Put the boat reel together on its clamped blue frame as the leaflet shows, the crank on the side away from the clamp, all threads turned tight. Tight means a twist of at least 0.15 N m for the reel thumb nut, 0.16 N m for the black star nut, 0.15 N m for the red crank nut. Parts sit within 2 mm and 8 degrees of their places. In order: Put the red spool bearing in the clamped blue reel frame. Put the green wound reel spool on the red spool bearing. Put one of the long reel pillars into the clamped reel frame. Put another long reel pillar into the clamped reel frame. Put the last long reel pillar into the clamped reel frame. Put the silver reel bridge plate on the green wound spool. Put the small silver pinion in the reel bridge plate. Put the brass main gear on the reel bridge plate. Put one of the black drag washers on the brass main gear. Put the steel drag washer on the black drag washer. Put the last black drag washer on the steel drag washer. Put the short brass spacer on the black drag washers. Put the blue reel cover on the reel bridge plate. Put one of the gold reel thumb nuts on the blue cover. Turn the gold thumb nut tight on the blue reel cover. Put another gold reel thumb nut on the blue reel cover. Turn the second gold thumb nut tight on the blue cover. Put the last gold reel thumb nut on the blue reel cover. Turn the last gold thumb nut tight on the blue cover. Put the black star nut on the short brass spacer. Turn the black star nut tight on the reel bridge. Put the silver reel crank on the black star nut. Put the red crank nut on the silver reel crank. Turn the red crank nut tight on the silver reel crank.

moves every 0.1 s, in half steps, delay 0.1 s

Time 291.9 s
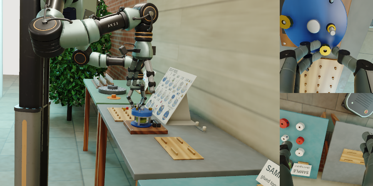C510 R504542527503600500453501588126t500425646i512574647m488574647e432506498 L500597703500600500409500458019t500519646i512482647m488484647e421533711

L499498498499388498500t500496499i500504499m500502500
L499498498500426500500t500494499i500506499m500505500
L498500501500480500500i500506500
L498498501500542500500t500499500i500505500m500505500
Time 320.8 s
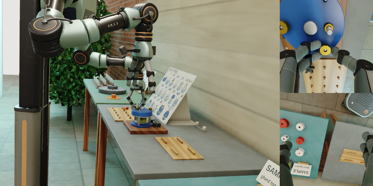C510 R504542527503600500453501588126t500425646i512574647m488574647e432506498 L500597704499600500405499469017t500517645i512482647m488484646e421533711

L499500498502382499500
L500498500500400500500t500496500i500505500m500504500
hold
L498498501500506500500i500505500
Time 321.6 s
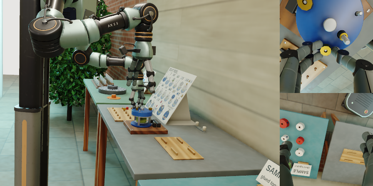C510 R504542527503600500453501588126t500425646i512574647m488574647e432506498 L500598703500600500429500429014t500517646i512485647m488487647e421533711

L497498503500618500500t500490496
L497498503500620500500i500507498m500505498
L498498501500618500500t500492497
L500498503500614500500i500508497
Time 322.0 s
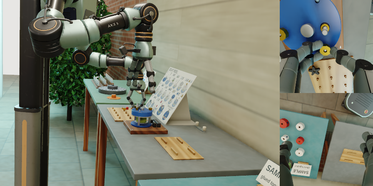C510 R504542527503600500453501588126t500425646i512574647m488574647e432506498 L500598704500600500400500505011t500515645i512486647m488487646e421533711

L498498501500582500500
L498498501500536500500
L497498500500508500500
hold
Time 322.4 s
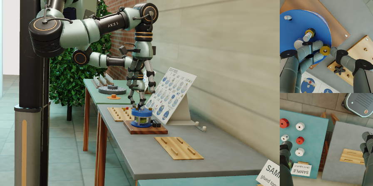C510 R504542527503600500453501588126t500425646i512574647m488574647e432506498 L500598704500600500419500558011t500515645i512486647m488487646e421533711

hold
hold
hold
hold
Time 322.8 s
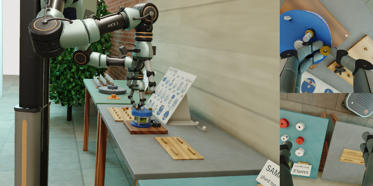C510 R504542527503600500453501588126t500425646i512574647m488574647e432506497 L500598704500600500419500558011t500515645i512486646m488487646e421533711

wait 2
Lt500496499i500504499m500503499
Lt500501500i500501500m500501500
Lt500502500i500498500m500498500
Lt500503500i500497500m500497500
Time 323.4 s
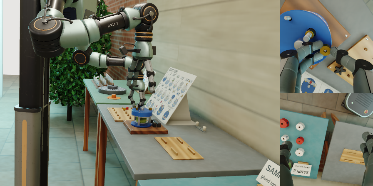C510 R504542527503600500453501588126t500425646i512574647m488574647e432506497 L500598704500600500419500558012t500516645i512486647m488487646e421533711

hold
Lt500501500
L498498501500480500500
L498500501500442500500t500499500
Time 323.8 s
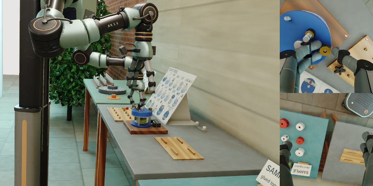C510 R504542527503600500453501588126t500425646i512574647m488574647e432506497 L500598704500600500418500557018t500518645i512483647m488484646e421533711

L498500501500414500500
L499500498499404498500
L499498498500404500500
L497498500500402500500
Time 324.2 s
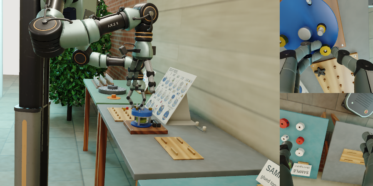C510 R504542527503600500453501588126t500425646i512574647m488574647e432506498 L500598704500600500400500502017t500517645i512483646m488484646e421533711

L498498501500420500500t500496500i500505500m500504500
L498500501500460500500
Lt500498500i500505500
Lt500501500i500499500m500504501
